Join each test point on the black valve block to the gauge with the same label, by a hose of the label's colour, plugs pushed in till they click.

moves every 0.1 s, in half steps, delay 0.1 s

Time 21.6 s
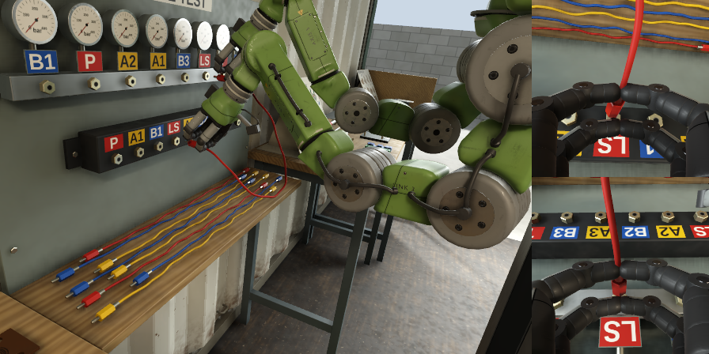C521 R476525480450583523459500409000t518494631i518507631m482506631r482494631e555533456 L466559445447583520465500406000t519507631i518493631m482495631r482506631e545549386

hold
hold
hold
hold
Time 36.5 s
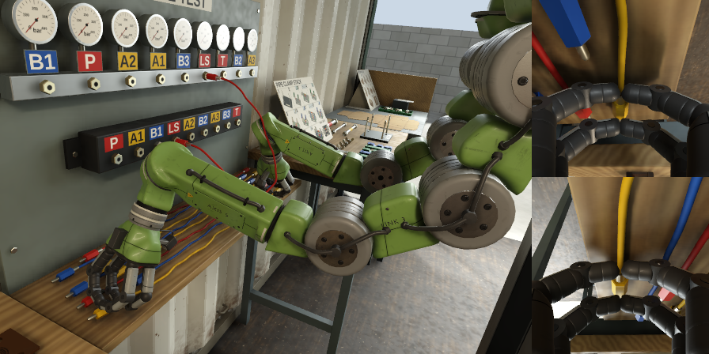C521 R518611509518588544408500539001t518492630i518509630m482506633r482494632e579570457 L444611370471587461580501440000t518508631i518492631m482494631r482506632e535567369

Rt500514491i500479486m500479484r500521484
Lt500488492
R503496495i500481487 L506494499
R505486493 L508484501
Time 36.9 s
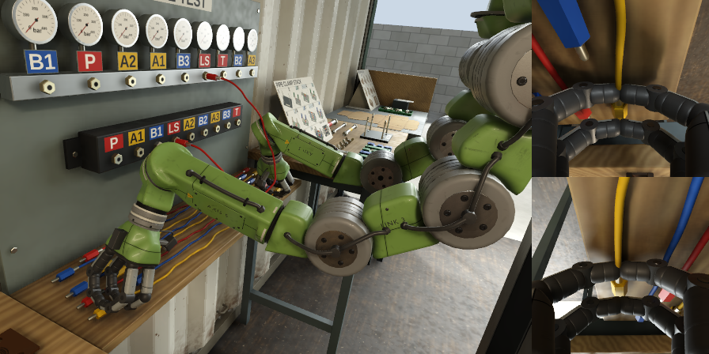C521 R518611509518588544408500539000t518494630i518507630m482505631r482495630e579570457 L444611370471587461580501440000t518505630i518493630m482495631r482506631e535567369

R505476493t500511493i500483489m500482487r500518488 L510474501t500489493i500518488m500519486r500480486
R507470493t500507496i500488494m500487492r500513493 L510470501t500493495i500513492m500514491r500486491
R505480495t500505497i500491495m500490494r500510494 L508480499t500495496i500510494m500512493r500488493
hold
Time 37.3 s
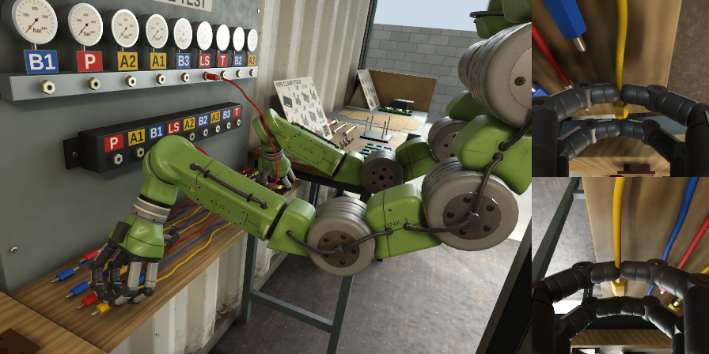C521 R519607508518588545408500538000t518494630i518507630m482505631r482495630e579569457 L446607370471587461580500440000t518506630i518493631m482495631r482506631e536566369

R500498500m500489493
hold
R502498500
hold
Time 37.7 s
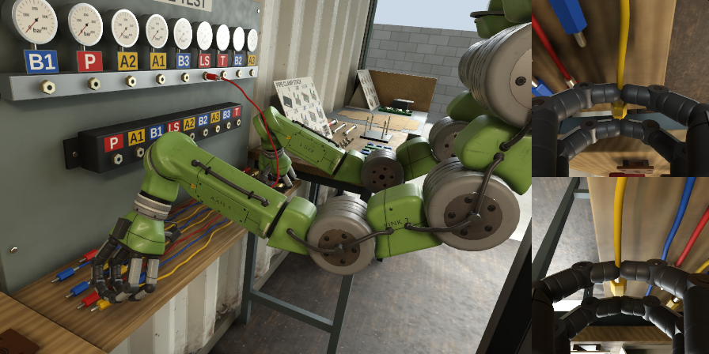C521 R519607508519588545408500538000t518493630i518507630m482505631r482495631e579569457 L446607370471587461580500440000t518507630i518493631m482495632r482506632e536566369

R504496499 L504496499
R504496499 L504496501
hold
L502498500
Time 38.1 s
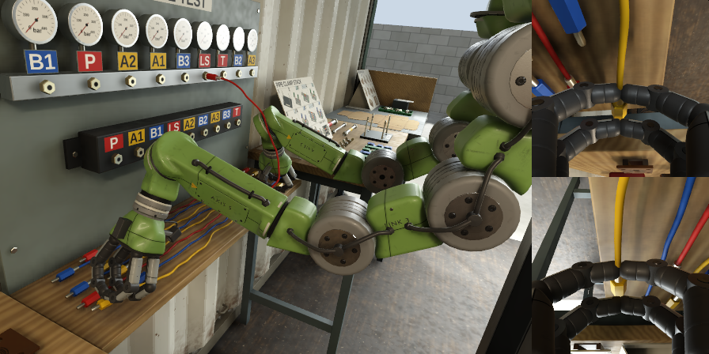C521 R519606508519588545408500538000t518493630i518507630m482505631r482495631e579569457 L446606370471587461580500440000t518507630i518493631m482495632r482506632e536566369

hold
hold
hold
R517496490502492500500 L521496493500508500500
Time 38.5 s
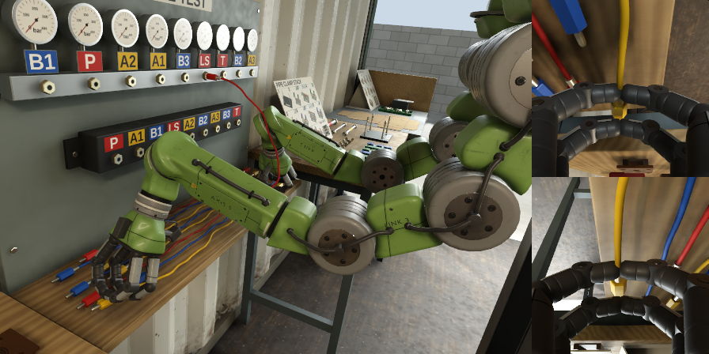C521 R519606508519588545408500538000t518493630i518507630m482505631r482495631e579569457 L446606370471587461580500440000t518507630i518493631m482495632r482506632e536566369

R532496480502480500500 L543496486498516502500
R548496469502470500500 L564494477498522502500
R556492466504466499500 L573492474498526502500t500493496i500511493m500513492r500487492
R558492464504464499500t500507496i500490494m500488493r500511493 L575492474496528503500
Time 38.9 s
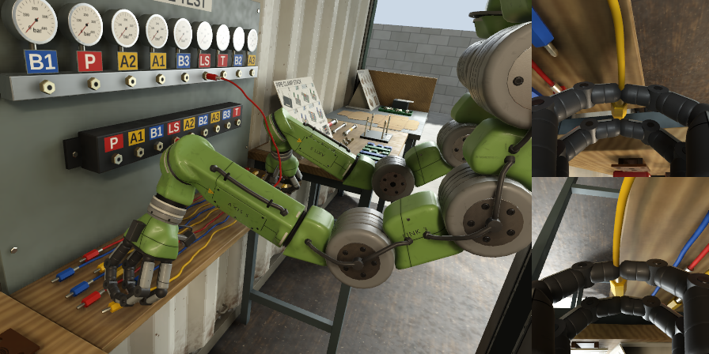C521 R524606504513587548404500526000t518493630i518507630m482505631r482495631e588573453 L453606367466587464574501433000t518507630i518493631m482495632r482506632e546570365

R554492464504464499500t500508495i500488493m500486491r500513492 L573492474496528503500t500492495i500513492m500515491r500485491
R547488463504462499500t500509494i500486491m500484489r500515490 L570488478496528503500t500491494i500515490m500516489r500483489
R541480462504462499500t500510493i500484490m500482488r500517489 L566480483496528503500t500489492i500517488m500518487r500482487
R535468461504464497500t500507495i500489493m500488492r500512492 L562468494498530502500t500488492i500519487m500520485r500480485
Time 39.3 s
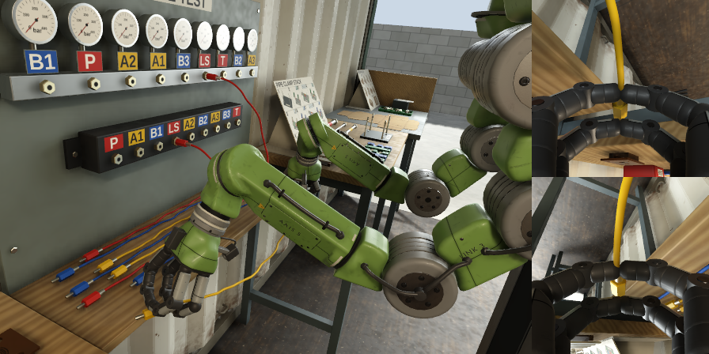C521 R535604497499585552400499499000t518494630i518507630m482505631r482495631e606577447 L469604362457585470558501419000t518506630i518493631m482495632r482505632e565575358

R525454458502464500500t500508495i500488493m500486491r500513492 L555454503498532500500t500487490i500520485m500522483r500478483e558488480
R508434456502464500500t500509494i500486491m500484490r500515490e527490494 L543434516498534500500e539478487
R494418454502462500500t500510493i500484490m500483488r500517489 L532418528498536502500
R484412460502464500500t500512492i500482488m500481486r500519487 L523410537498534502500t501487491
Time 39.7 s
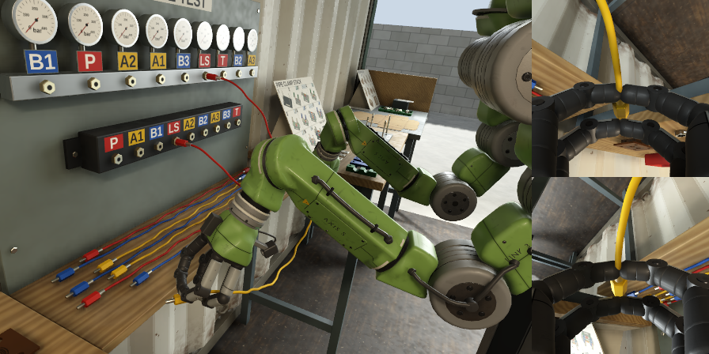C521 R540594488484584552404499472000t518494630i518507630m482505631r482495631e617576444 L480594363450584480537500407000t518506630i518494631m482495632r482506632e578572354

R480408468502468500500t500513491i500481486m500479484r500520485 L516404544499532504500
R475408477502472502500 L510402547501530506500
R474410485502474502500t500511492i500483488m500481487r500518487 L505402550501526506500m500522484
R473412492502476502500t500507495i500488493m500487492r500513492 L501402552499524508500
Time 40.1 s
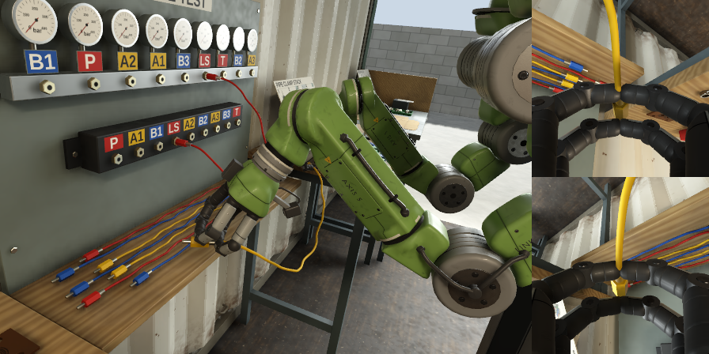C521 R535575481472583548414500450000t518494630i518507630m482505631r482495630e613571444 L483574372444582492514500401000t519506630i518493631m482495632r482506632e577567354

R471414496505478503500t500506496i500491494m500489493r500510494 L499404553499522510500t500491494i500515490m500517488r500483488
R467416494505478503500 L495406553501522510500t500495496i500510494m500512493r500488493
R462420489503478504500 L491406556501522510500
R454428474503476506500m500489493 L488408558501524508500t500494496
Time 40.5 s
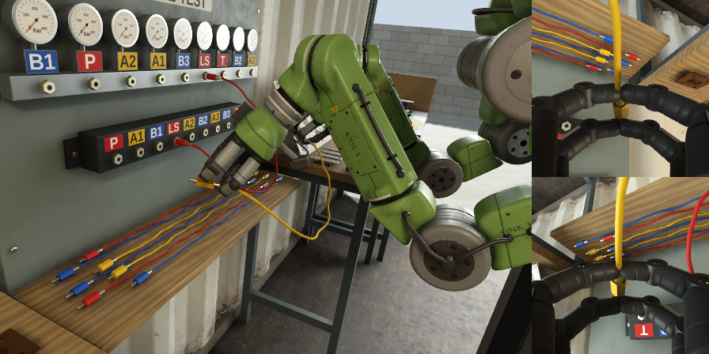C521 R528557479463581545423500436000t518494630i518507630m482505631r482495631e604562445 L483554384438579502497500400000t518506630i518494631m482495632r482506632e569560358

R448438457501474506500 L484412561501526508500
R441454437501472504500i500490495r500511494 L478422558501526508500t500493496i500511493m500513492r500487492e441468538
R437466424499474504500i500489494m500488493r500512493 L475432556503526508500t500492495i500513492m500515490r500485490e435476539
R434478418499476504500t500508495i500488493m500486491r500514492 L471442554503526506500t500493495i500512492m500513491r500487491e440474534
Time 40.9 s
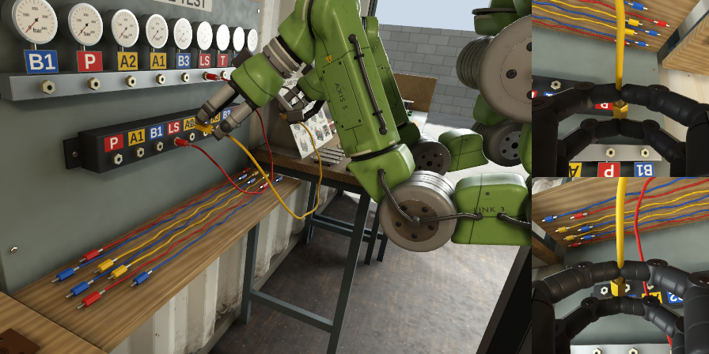C521 R517544470453580537437499423000t518494630i518507630m482505631r482495631e594554445 L479535397435575513479500402000t518507630i518494631m482495632r482506632e558551365

R430486419497476505500t500509494i500486491m500484489r500516490 L469448551503524504500t500493496i500511493m500513492r500487492
R428498429497476505500t500511492i500484489m500482487r500517488 L464456549500522502500t500492495i500513492m500515490r500485490
R424508446496480503500t500512492i500482488m500481486r500519487 L458462550500520500500t500490493i500515490m500516488r500483488
R422522474496486499500t500513491i500480486m500479484r500521485 L452478545499514494500t500489493i500517489m500518487r500482487
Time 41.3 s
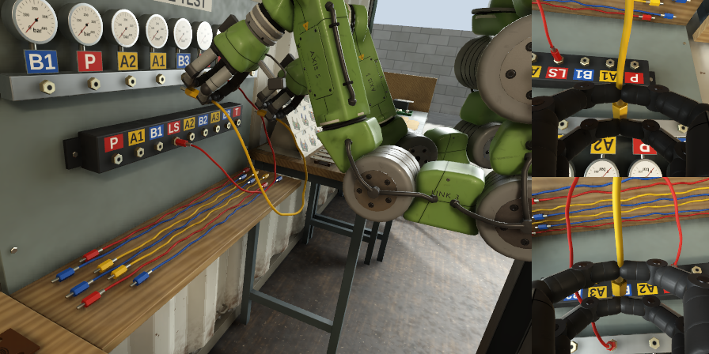C521 R502541454446579528451497413000t518494630i518507630m482505631r482495631e583551441 L471525409437573525463500407000t518507630i518494631m482495632r482506632e546544372

R424536504 L447492538497508490500t500488492i500518487m500520485r500480485
R431544524496498499500 L447502529495502491500t500487490i500520485m500522483r500478483
R439548528495498497500 L451506525497500490500
R449546529 L456508520497500492500t500487491
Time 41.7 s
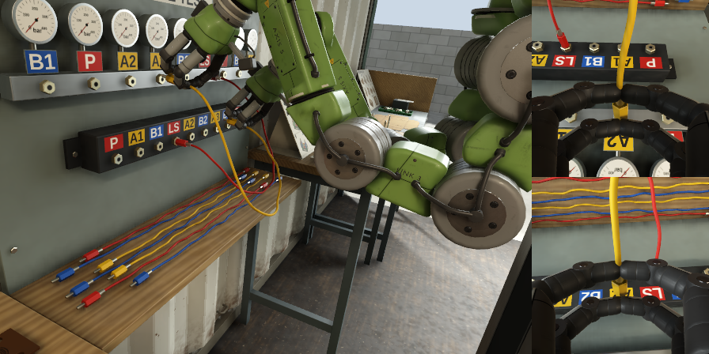C521 R485547452446581522456496410000t518494630i518507630m482505631r482495631e572552441 L460522417444578527456500410000t518506630i518494631m482495632r482506632e535535378

R457546524500498500500 L462510517497500492500m500521485
R462544519500498500500 L468510514497500494500e477482511
R470538516 L473508512497500496500r500479484
R484524512498500500500 L487504508t500489492i500518487m500519486r500480486
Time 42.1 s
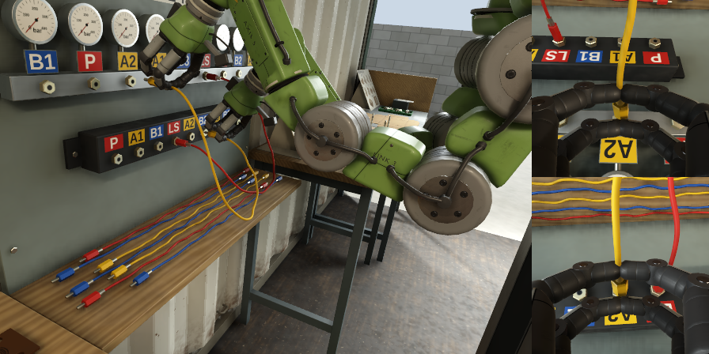C521 R475557457447583521458496410000t518494630i518507630m482505631r482495631e567554444 L451524421449582525456500410000t518506630i518494631m482495631r482505631e529530381

L498500502i500517488m500518487r500482487
Rt500509494i500485491m500484490r500516490 Lt500493495i500512493m500512492r500487492
Rt500506496i500491494m500489493r500510494 Lt500494496i500510494m500511493r500489493
hold
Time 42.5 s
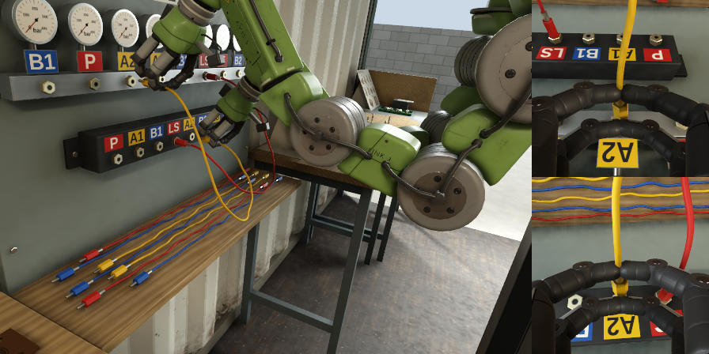C521 R472560458448583520458495410000t518494630i518507630m482505631r482495631e566555444 L449525422449583525456500410000t518506630i518494631m482495631r482505631e527529381

Rt500506496
R500500500m500489493
R500500500
R502500500
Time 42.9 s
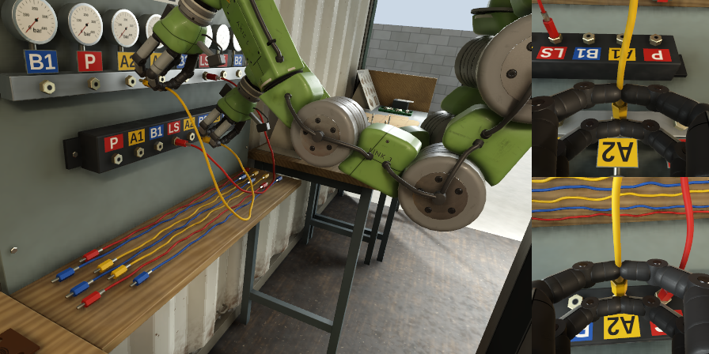C521 R472560458447583520458495410000t518494631i518507630m482505631r482495631e566555444 L449525422449583525456500410000t518507631i518494631m482495631r482505631e527530381

hold
hold
hold
R497498505499498496500e478498505 L497500505497502492500
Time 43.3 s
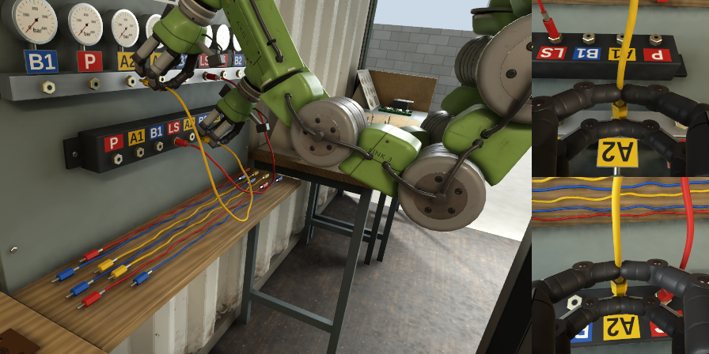C521 R472560458447583520458495410000t518494631i518507630m482505631r482495631e566555444 L449525422449583525456500410000t518507631i518494631m482495631r482505631e527530381

R489498510497498490500 L491502509494506485500
R485498512 L487502510494506489500
R487496510 L487500508
R495498505 L491500505
